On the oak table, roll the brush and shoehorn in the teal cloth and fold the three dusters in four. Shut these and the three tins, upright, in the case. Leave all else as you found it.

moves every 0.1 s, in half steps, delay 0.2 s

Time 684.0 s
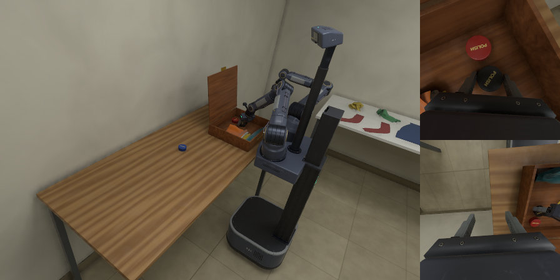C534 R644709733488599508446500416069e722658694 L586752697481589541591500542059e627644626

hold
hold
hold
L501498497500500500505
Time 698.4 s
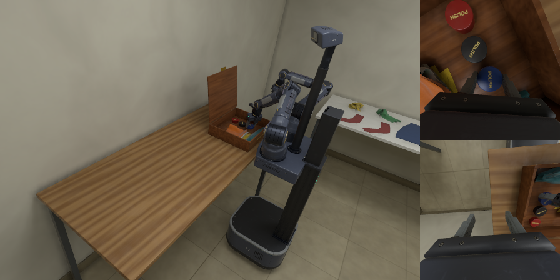C534 R644709733488599508446500416069e722658694 L601750687490597524593500537054e636641622

hold
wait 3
L499496498
hold
hold
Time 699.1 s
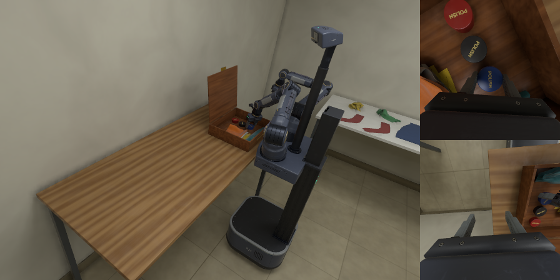C534 R645709733488599508446500416069e722658694 L601750687490597524593500537054e636641622

hold
L501500497
L501502497
L502504499
L502506499
L499506498
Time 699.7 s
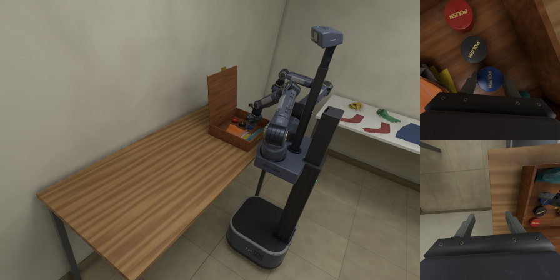C534 R645709733488599508446500416069e722658694 L601751687490597524593500537054e636641622

L499506498
L500506500502500499500
L501498497500500500500
hold
